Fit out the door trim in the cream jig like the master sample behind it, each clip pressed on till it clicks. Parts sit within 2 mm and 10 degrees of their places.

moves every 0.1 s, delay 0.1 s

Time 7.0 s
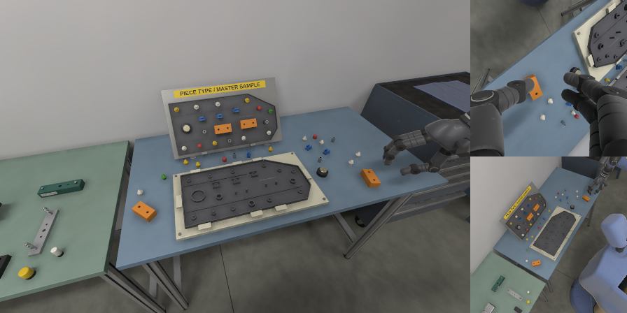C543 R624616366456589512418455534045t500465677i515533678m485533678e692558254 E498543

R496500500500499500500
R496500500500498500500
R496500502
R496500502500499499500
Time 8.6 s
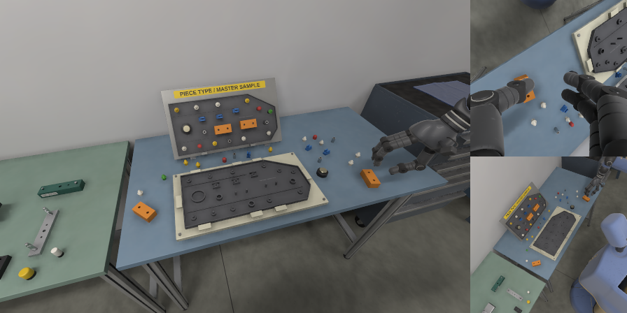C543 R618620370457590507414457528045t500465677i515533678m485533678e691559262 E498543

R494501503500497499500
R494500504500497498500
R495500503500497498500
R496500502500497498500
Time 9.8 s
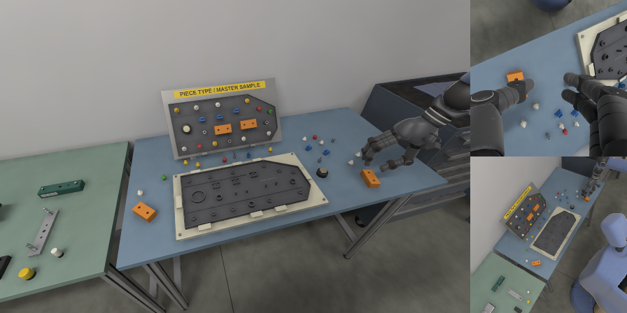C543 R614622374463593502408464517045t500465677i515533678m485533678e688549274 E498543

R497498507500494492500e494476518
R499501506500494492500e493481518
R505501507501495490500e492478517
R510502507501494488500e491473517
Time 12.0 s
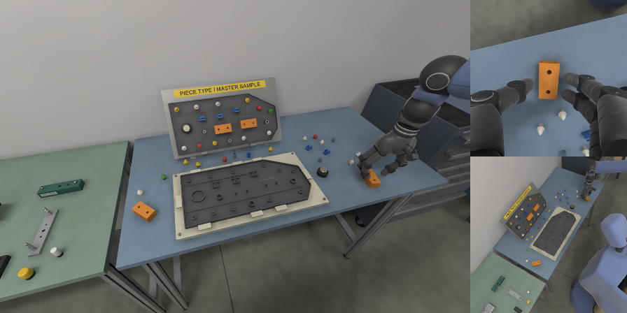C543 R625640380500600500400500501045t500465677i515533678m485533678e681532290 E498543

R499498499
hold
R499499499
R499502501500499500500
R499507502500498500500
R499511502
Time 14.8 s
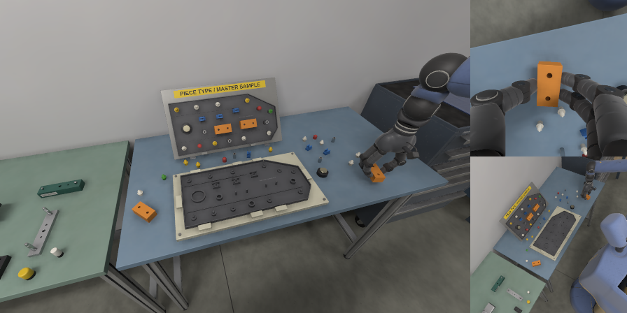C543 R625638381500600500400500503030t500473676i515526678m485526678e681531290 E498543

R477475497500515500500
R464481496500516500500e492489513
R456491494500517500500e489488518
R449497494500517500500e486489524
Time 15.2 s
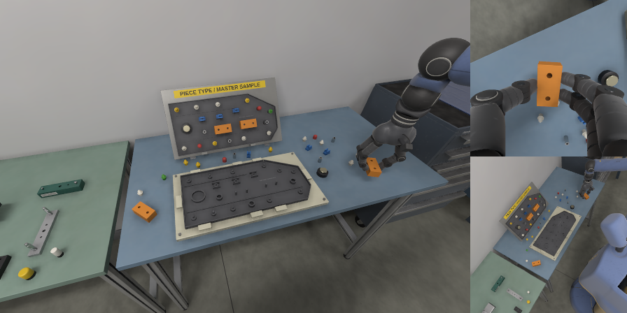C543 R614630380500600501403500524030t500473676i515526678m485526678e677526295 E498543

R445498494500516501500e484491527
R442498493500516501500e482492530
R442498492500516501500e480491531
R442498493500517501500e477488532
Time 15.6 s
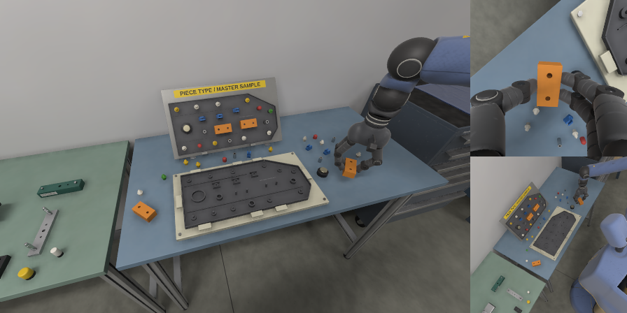C543 R592630378501600501412500547030t500473676i515526678m485526678e669521308 E498543

R441499493499517502500e472478532
R441499493500516502500e469478532
R442497494500516501500e469484533
R442498493500517501500e468492534
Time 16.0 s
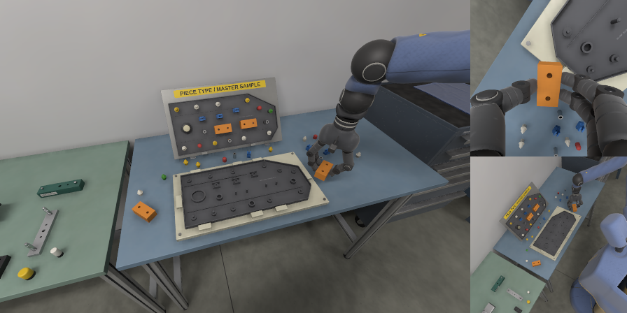C543 R568630375500600502425499566030t500473676i515526678m485526678e656512323 E498543

R443499494500517501500e468493533
R444499493500517502500e465495532
R447498494500516502500e467497529
R454498494500516501500e470500526
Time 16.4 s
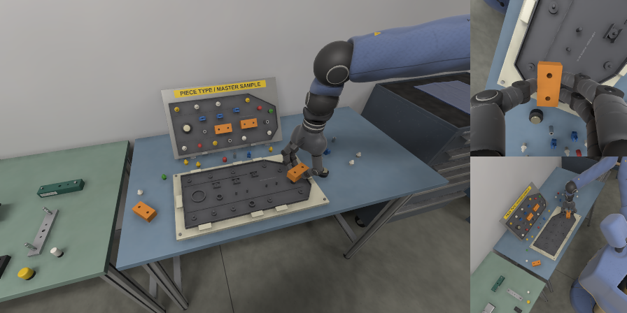C543 R548630373500600502441498581030t500473676i515526678m485526678e644509334 E498543

R462498495500517501500e475501521
R472502496500517501500e483503515
R481505497500516501500e489506511
R490508498500512501500e497508506
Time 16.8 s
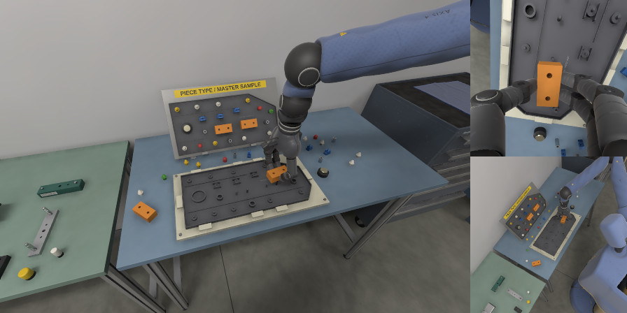C543 R531631371500600502465498594030t500473676i515526678m485526678e630508345 E498543

R495509499500509501500
R498508499
R499505499
hold
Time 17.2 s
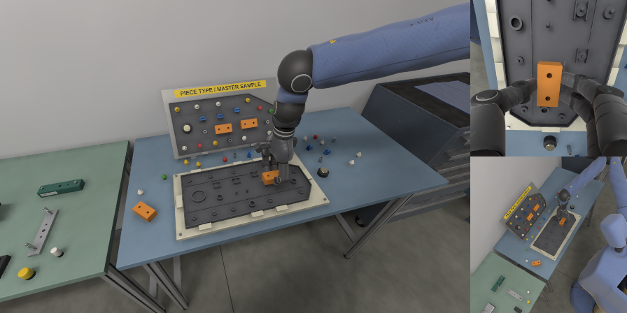C543 R529634371499600502475498597030t500473676i515526678m485526678e629510347 E498543

R499499499501500500500
hold
hold
R500503499
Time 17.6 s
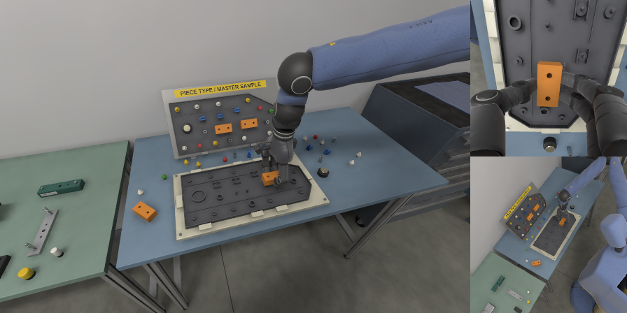C543 R529635371499600503475497597030t500473676i515526678m485526678e630511347 E498543

R500507499
R499507499
R499504499
R499503499
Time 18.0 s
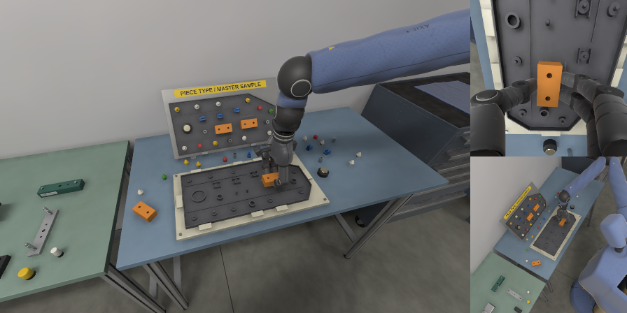C543 R530637371499600503475497597030t500473676i515526678m485526678e630512348 E498543

R499503499
R499502499
hold
hold
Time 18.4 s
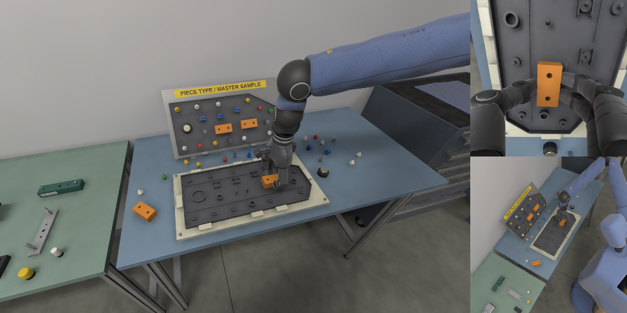C543 R530639371499600503475497597030t500473676i515526678m485526678e630513348 E498543

hold
R499501499
R499505499
R499507499
R499506499t500514496i500489497m500489497
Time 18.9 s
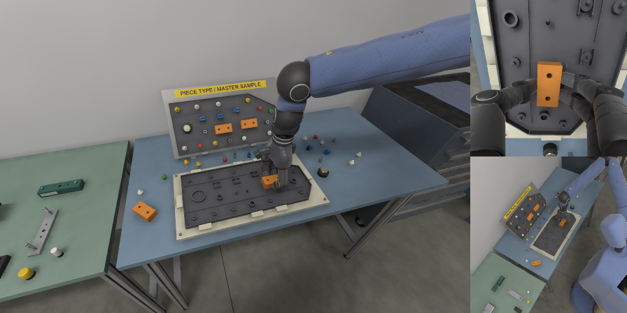C543 R530641371499600503475497597030t500473676i515526678m485526678e629515349 E498543

R499504499t500505499i500496499m500496499
R499504499t500499500i500501500m500501500
Rt500498500i500502500m500502500
Rt500497500i500503500m500503500
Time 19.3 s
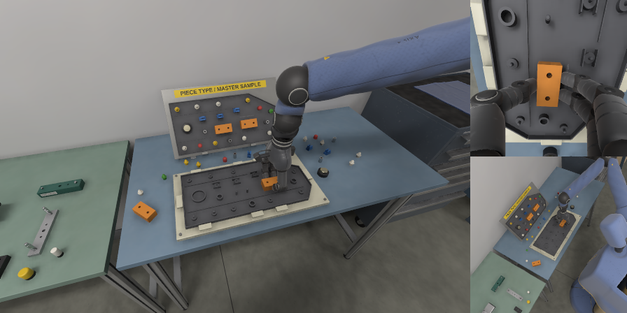C543 R530643371499600503475497597033t500471676i515527678m485527678e629516349 E498543

Rt500497500i500503500m500503500
hold
Ri500502500m500502500
R499497499
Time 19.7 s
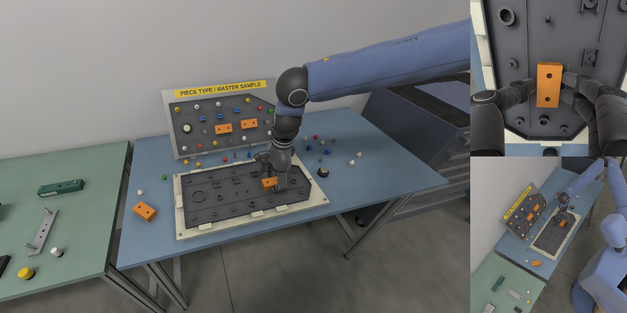C543 R530643371499600503475497597038t500470676i515530678m485530678e629516349 E498543

R499496499
R499494499e503495497
R499492499t500499500
R499490499
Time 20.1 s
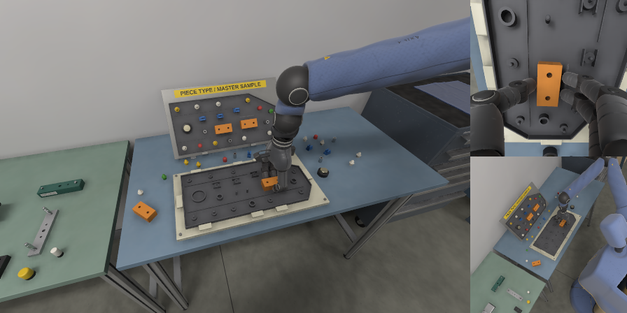C543 R530642371499600503475497597040t500468676i515531678m485531678e629514349 E498543

R499489499
R499486499
R498483499t500497500i500502500m500502500
R495483498500496500500
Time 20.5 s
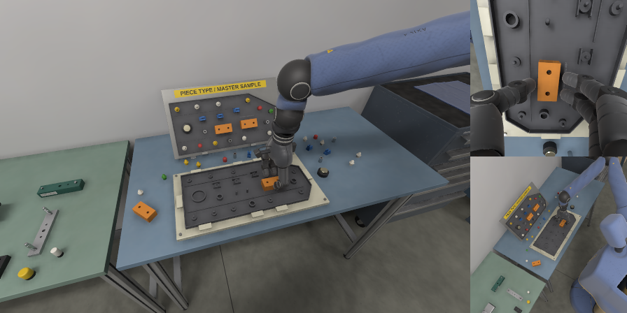C543 R530637371499600503475497597041t500468676i515531678m485531678e630511347 E498543

R491487497500491500500i500502500m500502500
R485492496500485499500
R479496495500481499500e482493509
R471498493500480499500e475493513
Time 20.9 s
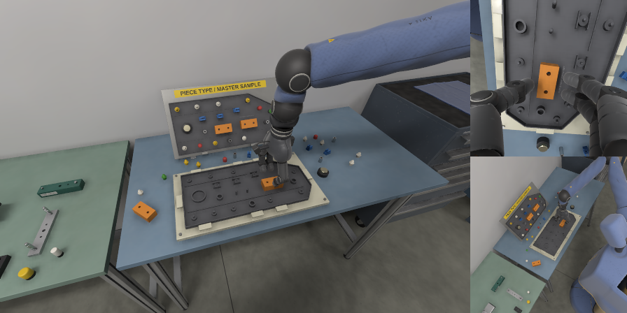C543 R525633370499600503461497592046t500465676i515533678m485533678e625508349 E498543

R465499491500480499500e470495516
R461499489500480499500e466497518
R458499489500479500500e464497517
R458499489500480500500e463497516
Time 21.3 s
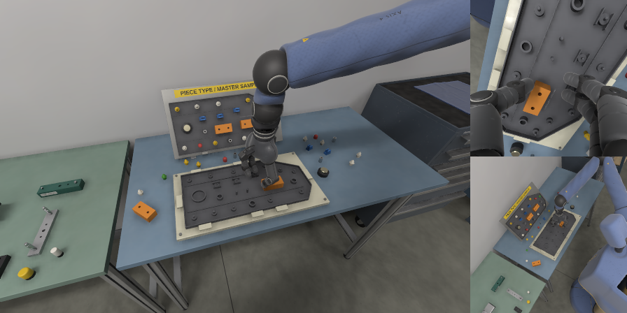C543 R513633367499600502438498579046t500465676i515533678m485533678e614506355 E498543

R459499489500480500500e462498515
R458498490500480500500e461497514
R458498490500480500500e461498512
R458499489500480500500e461499511
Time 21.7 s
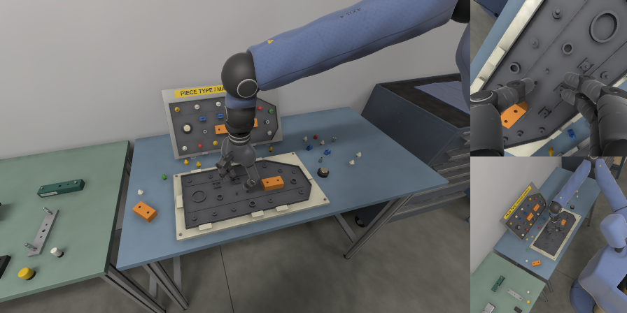C543 R494633363499600502416499555046t500465676i515533678m485533678e592503362 E498543

R459499489500480500500e461499510
R459499489500480500500e462499509
R459499489500480500500e461499507
R459499490500480500500e460499505
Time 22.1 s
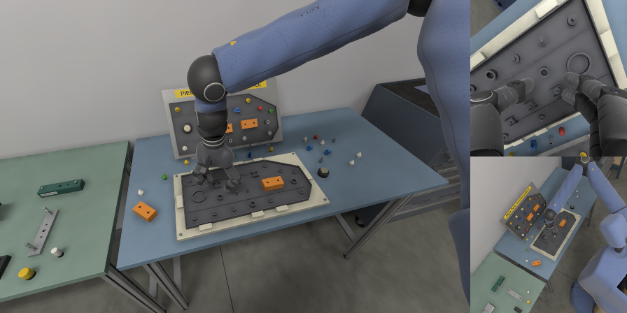C543 R477633358500600501404499528046t500465676i515533678m485533678e574502366 E498543

R459499490500480500500e460498504
R458499490500480500500
R458499489500480500500
R458499489500480501500
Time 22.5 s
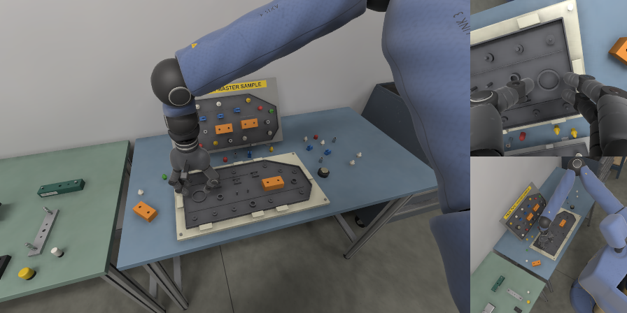C543 R460633355500600501400500499046t500465676i515533678m485533678e556501367 E498543

R459499489501480501500e461498498
R460499490501480500500e460496496
R459498490500480500500e460497495
R460498490500480500500e463499495
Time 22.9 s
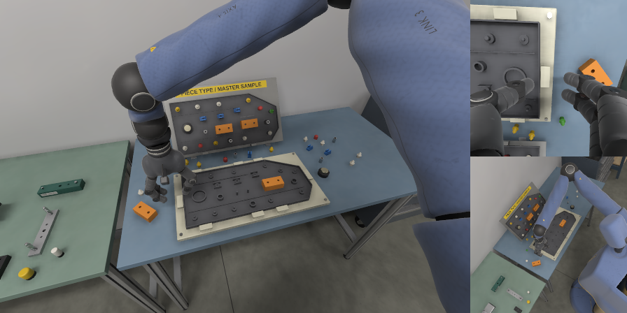C543 R446633351500600501404500473046t500465676i515533678m485533678e543499366 E498543

R462499490500480500500e464499494
R466501491500480500500e466499493
R470502492500480501500
R476507494500480501500
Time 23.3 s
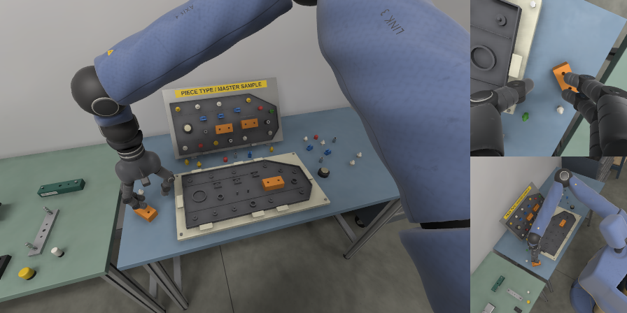C543 R429633347501600500418501443046t500465676i515533678m485533678e525498363 E498543

R482512495500480500500
R489514496500480500500
R493513497500481501500
R498510499500485501500e495501499
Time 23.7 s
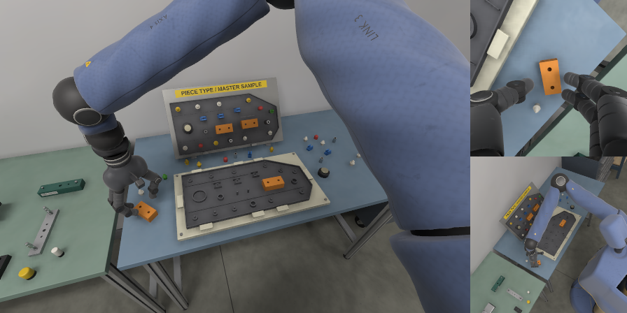C543 R422638346501600500435500424046t500465676i515533678m485533678e518500362 E498543

R500506499500489500500e496499498
R500501499501494500500
hold
R500499499
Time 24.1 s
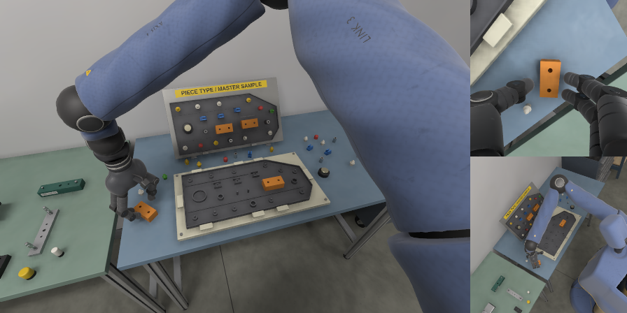C543 R422640345500600500449500414046t500465676i515533678m485533678e516499361 E498543

hold
hold
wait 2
R500500499
hold
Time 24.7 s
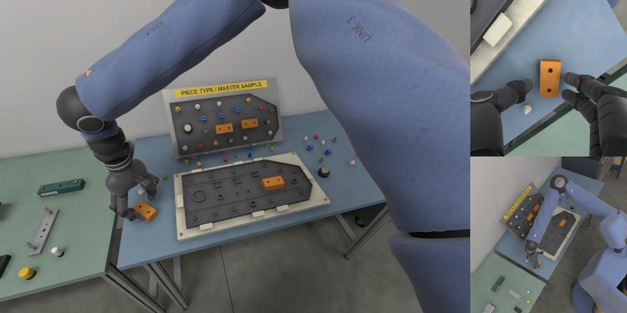C543 R422641345500600500448500414046t500465676i515533678m485533678e516499361 E498543

hold
hold
R499503498500499500500
R499508497500498500500
R499512497
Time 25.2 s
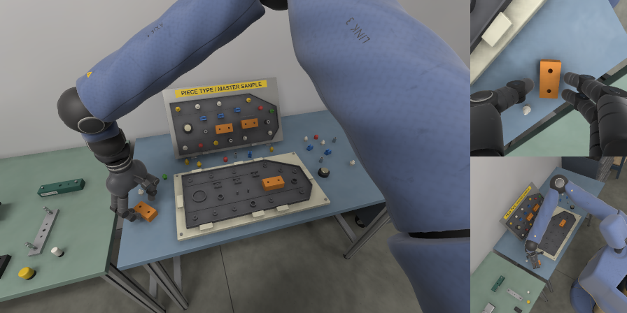C543 R422642345500600500450500414046t500465676i515533678m485533678e516500362 E498543

R500514498t500503500i500496500m500496500
R500511499t500504500i500495500m500495500
R500507500i500495500m500495500
Rt500504500i500495500m500495500
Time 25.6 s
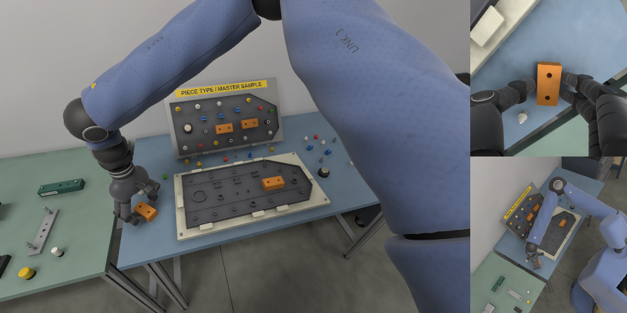C543 R422647345500600500450500413038t500468676i515529678m485529678e514504363 E498543

Rt500504500i500495500m500495500
Rt500504501i500495500m500495500
Rt500499500i500499500m500499500
Rt500507498i500495498m500495498
Rt500514495i500489496m500489496
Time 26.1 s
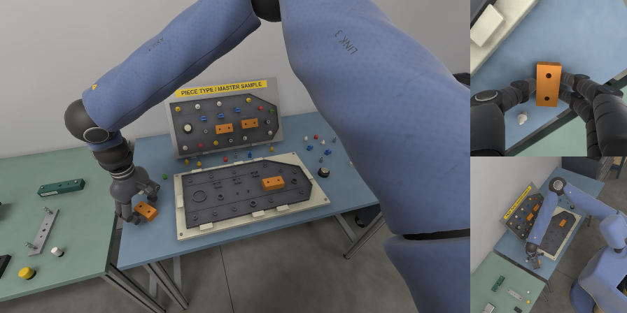C543 R422648345500600500450500413034t500470677i515526679m485526678e514504363 E498543

R500497499t500520493i500486495m500486495
R500493499
R500487498i500486496m500486496
R499482498
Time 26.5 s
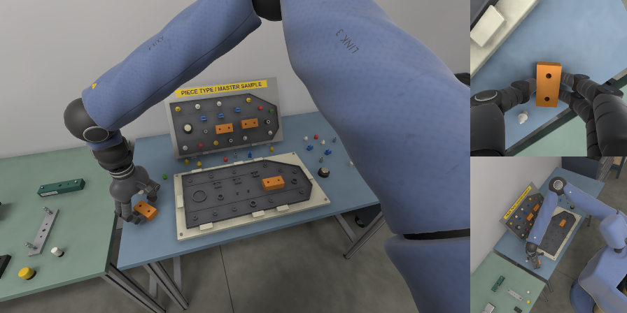C543 R422646345500600500450500413030t500472676i515525678m485525678e515503362 E498543

R499482499
R500486500e503490497
R500492499
hold
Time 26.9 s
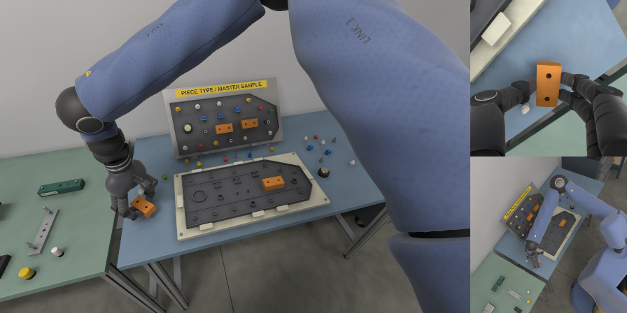C543 R422640345500600500450500413030t500472676i515525678m485525678e516499361 E498543

hold
hold
R500493499500498500500
R503486500500495500500
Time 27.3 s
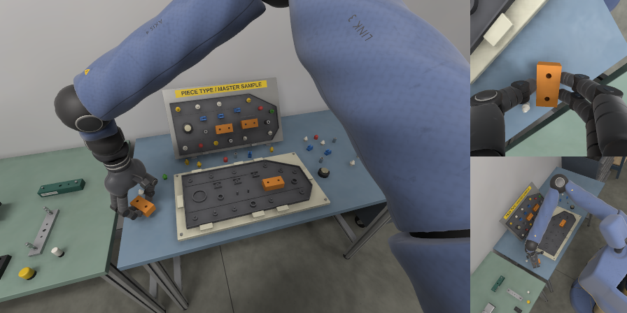C543 R422639345500600500451500413030t500472676i515525678m485525678e517498361 E498543

R511479502500492500500
R522478503500490500500
R534485506500490500500e533484500
R542493508500490500500e538488502
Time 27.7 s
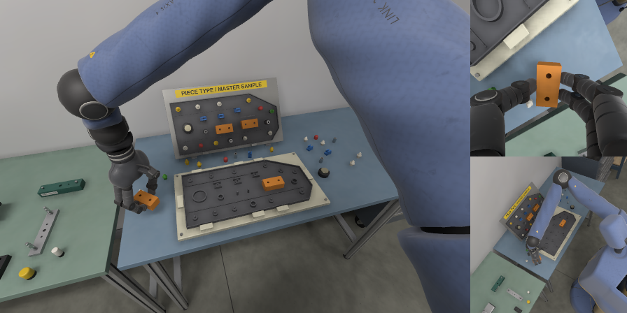C543 R428632346500600500461500408030t500472676i515525678m485525678e522493360 E498543

R549498510499489500500e543491503
R552499510499489499500
R555499511500489499500
R554499510500490499500
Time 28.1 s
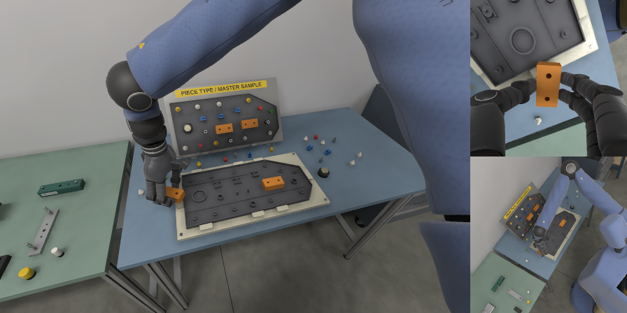C543 R449631350500600500476500403030t500472676i515525678m485525678e540488360 E498543

R554499511500490499500e550494498
R554499510499490499500e550493495
R553499511499489499500e549494494
R553499511500489500500e549496492
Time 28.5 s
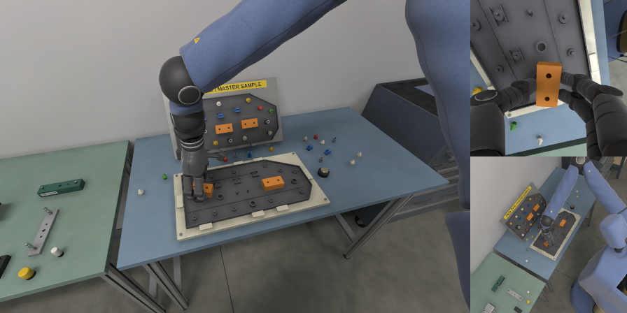C543 R474631356500600499492499400030t500472676i515525678m485525678e566484358 E498543

R551499510500489500500e549497491
R548499509500490499500e545498490
R542499509500490499500e538499491
R534500507500490499500e530499492
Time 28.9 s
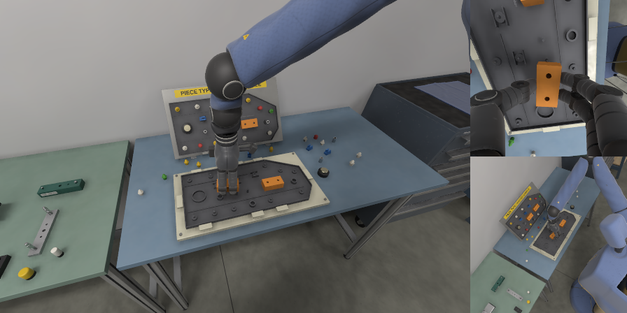C543 R492631360500600499506499400030t500472676i515525678m485525678e581483355 E498543

R524502504500489499500
R516505502500490499500
R508508501500492499500
R502510500500494499500
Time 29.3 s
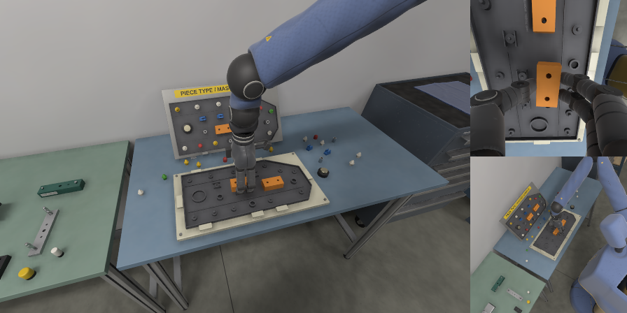C543 R502634362500600499522499402030t500472676i515525678m485525678e591484353 E498543

R499508500
R499504500
hold
hold
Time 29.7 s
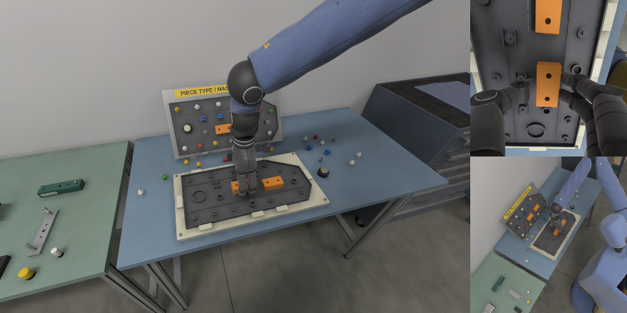C543 R503637362501600499525498403030t500472676i515525678m485525678e590485354 E498543

hold
hold
R499499499
hold
R498499499
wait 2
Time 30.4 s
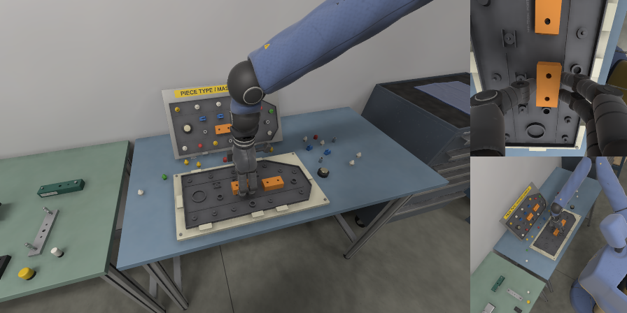C543 R502637362501600499525498403030t500472676i515525678m485525678e590485354 E498543

hold
R500501498
R500502498
R499503498
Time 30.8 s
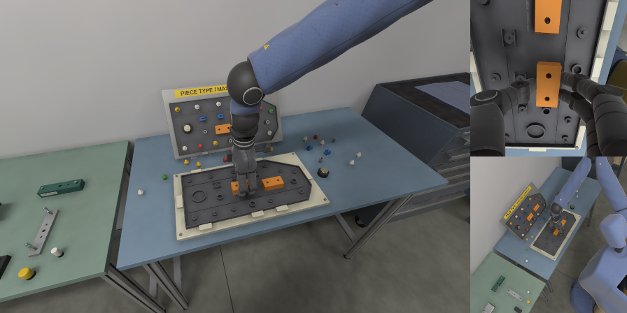C543 R503637362501600499525498403030t500472676i515525678m485525678e590486355 E498543

R499503499
R499503499
R499503499
R499502499
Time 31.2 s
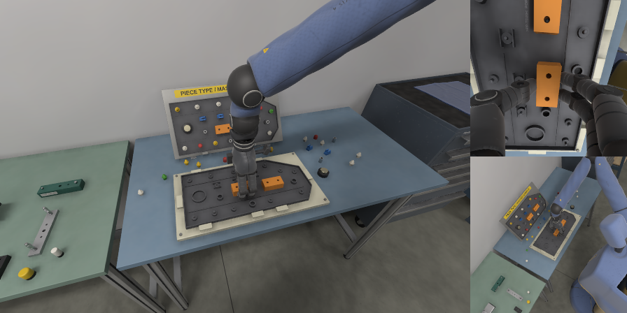C543 R502639362501600499525498403030t500472676i515525678m485525678e590487355 E498543

hold
hold
hold
R499502499
R499505499
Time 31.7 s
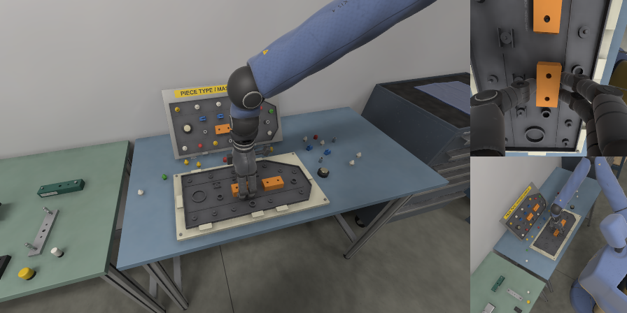C543 R502639362501600499525498403030t500472676i515525678m485525678e589487356 E498543

R499507499
R499506499t500514496i500489497m500489497
R499504499t500505499i500496499m500496499e499503502
R499503499t500499500i500501500m500501500
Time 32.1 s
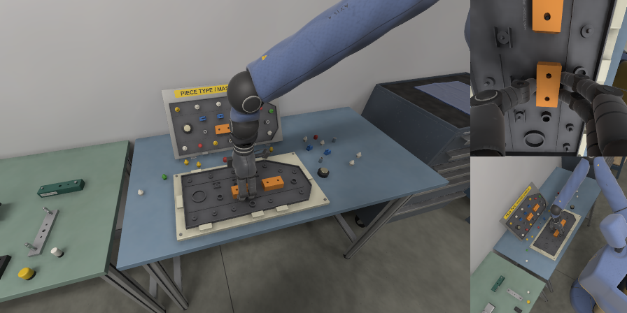C543 R502643362501600499525498403031t500472676i515525678m485525678e589490357 E498543

Rt500498500i500502500m500502500
R499501499t500497500i500503500m500503500
Rt500497500i500503500m500503500
hold
